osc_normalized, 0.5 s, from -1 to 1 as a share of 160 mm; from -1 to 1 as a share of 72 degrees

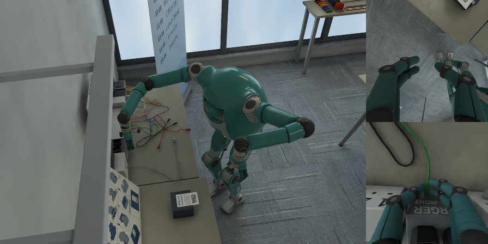R 591 -275 796, 1 5 -100, 37 93 6, 6, tips 0 -12 145, 12 11 146, -12 11 147. L 361 405 986, 1 -5 -100, 1 -100 5, 30, tips 0 24 145, 12 -23 146, -12 -23 146. Base. Camera 1141 1067 2312, -43 -59 -69, -78 62 -5

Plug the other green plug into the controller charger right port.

[0.051, -0.030, 0.015, 0.000, 0.000, 0.000, 1.00, 0.000, 0.029, -0.015, 0.000, -0.019, -0.011, 0.000, -0.020, -0.013, 0.000, 0.000, 0.000, 0.000, 0.000, 0.000, 0.52, 0.000, 0.000, 0.000, 0.000, 0.000, 0.000, 0.000, 0.000, 0.000, 0.000, 0.000, 0.000]
